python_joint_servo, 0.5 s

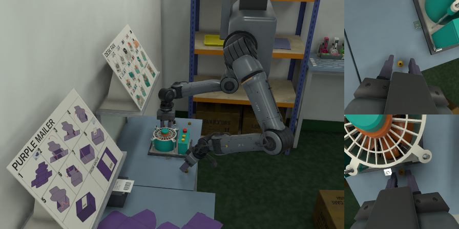R joints -2 -5 1 85 -48 -80 -44, 389 -118 34, -1 21 -98, 100 1 0, 28. L joints -36 31 -27 111 3 -34 13, 243 171 34, 48 -24 -85, -45 -89 0, 43. Torso joints 602. Base. Camera 101 1527 1134, 13 -85 -51, -99 -15 0
right.servo_j([-0.033, -0.081, 0.013, 1.481, -0.835, -1.400, -0.767])
right.gripper.move(0.028)
left.servo_j([-0.627, 0.537, -0.476, 1.944, 0.046, -0.601, 0.219])
left.gripper.move(0.043)
torso.move(0.602)
base.move(0.000, 0.000, 0.000)

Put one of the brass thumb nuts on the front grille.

right.servo_j([-0.031, -0.073, 0.004, 1.471, -0.825, -1.388, -0.764])
